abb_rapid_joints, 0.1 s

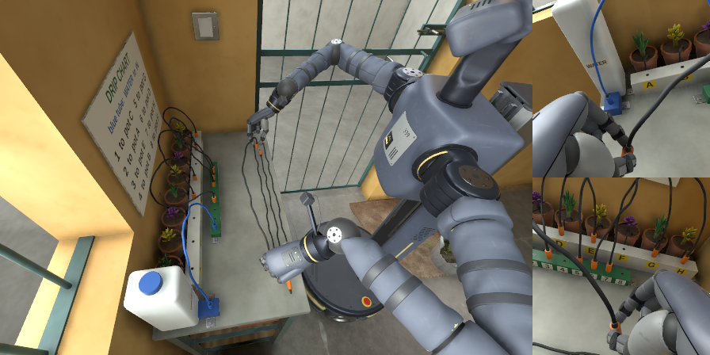R joints 89 52 -99 112 63 -46 73, 545 -119 146, -8 38 -92, 99 11 -4, 1, tips 15 36 124, 16 60 125, 7 45 62, -10 44 56, -22 42 51. L joints 92 90 -107 139 38 -65 104, 432 333 141, 20 -24 -95, -82 -57 -3, 1, tips 15 -35 124, 17 -59 126, 6 -45 63, -10 -43 55, -22 -42 50. Torso joints 658. Base. Camera 445 585 751, 5 -66 -75, -99 -14 6
T_ROB_R: MoveAbsJ [89.2,52.0,-98.8,111.9,63.1,-46.4,72.8], vmax, fine, tool0;
T_ROB_R: g_MoveTo 1.4;
T_ROB_R: Set_thumb [15.3,36.1,123.6];
T_ROB_R: Set_index [16.3,59.7,124.7];
T_ROB_R: Set_middle [6.7,45.3,62.4];
T_ROB_R: Set_ring [-10.2,43.5,55.6];
T_ROB_R: Set_little [-22.1,42.3,50.6];
T_ROB_L: MoveAbsJ [92.5,90.0,-107.0,139.3,37.8,-65.0,103.5], vmax, fine, tool0;
T_ROB_L: g_MoveTo 1.4;
T_ROB_L: Set_thumb [15.4,-35.4,124.0];
T_ROB_L: Set_index [16.9,-58.6,125.8];
T_ROB_L: Set_middle [6.5,-45.0,62.6];
T_ROB_L: Set_ring [-10.1,-43.2,55.4];
T_ROB_L: Set_little [-22.0,-41.8,50.4];
Set_torso [658.2];
Set_base [0.0,0.0,0.0];

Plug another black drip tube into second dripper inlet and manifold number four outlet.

T_ROB_R: MoveAbsJ [88.7,51.3,-96.3,111.0,70.1,-43.0,74.1], vmax, fine, tool0;
T_ROB_R: g_MoveTo 0.0;
T_ROB_R: Set_thumb [16.8,46.5,120.2];
T_ROB_R: Set_index [17.9,48.7,121.1];
T_ROB_R: Set_middle [6.7,45.3,62.3];
T_ROB_R: Set_ring [-10.3,43.7,55.5];
T_ROB_R: Set_little [-21.8,42.3,50.7];
T_ROB_L: MoveAbsJ [93.9,87.3,-105.0,136.5,41.8,-61.2,109.2], vmax, fine, tool0;
T_ROB_L: g_MoveTo 0.0;
T_ROB_L: Set_thumb [17.8,-49.4,119.1];
T_ROB_L: Set_index [18.6,-44.6,120.5];
T_ROB_L: Set_middle [6.5,-44.8,62.9];
T_ROB_L: Set_ring [-10.2,-43.5,55.2];
T_ROB_L: Set_little [-21.4,-41.3,50.4];
Set_torso [659.9];
Set_base [0.1,0.0,0.0];
